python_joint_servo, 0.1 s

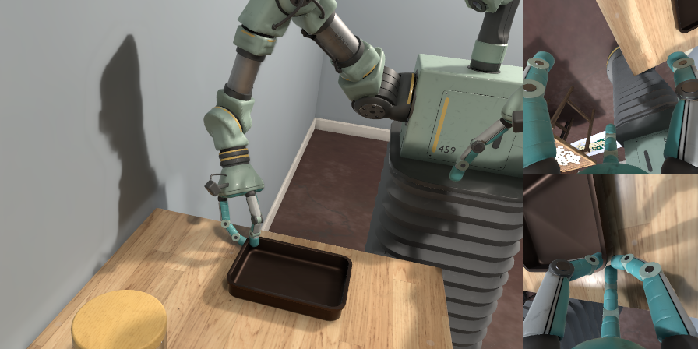R joints 141 28 140 122 62 46 -174, 378 -410 24, 35 35 -87, -61 -61 -50, 7, tips 0 -16 147, 8 4 147, -8 5 147. L joints 121 11 -90 83 -103 123 -58, 453 -2 272, 0 0 -100, 0 -100 0, 142, tips 0 82 147, 71 -41 147, -71 -41 147. Torso joints 350. Camera 1153 -233 566, -88 -19 -45, -25 97 8
right.servo_j([2.457, 0.480, 2.438, 2.125, 1.075, 0.809, -3.029])
right.gripper.move(0.007)
right.move_thumb(0.000, -0.016, 0.147)
right.move_index(0.008, 0.004, 0.147)
right.move_middle(-0.008, 0.005, 0.147)
left.servo_j([2.111, 0.189, -1.563, 1.454, -1.800, 2.150, -1.006])
left.gripper.move(0.142)
left.move_thumb(0.000, 0.082, 0.147)
left.move_index(0.071, -0.041, 0.147)
left.move_middle(-0.071, -0.041, 0.147)
torso.move(0.350)

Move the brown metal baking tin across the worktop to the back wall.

right.gripper.move(0.003)
right.move_thumb(0.000, 0.002, 0.138)
right.move_index(-0.016, -0.009, 0.131)
right.move_middle(0.012, -0.007, 0.132)
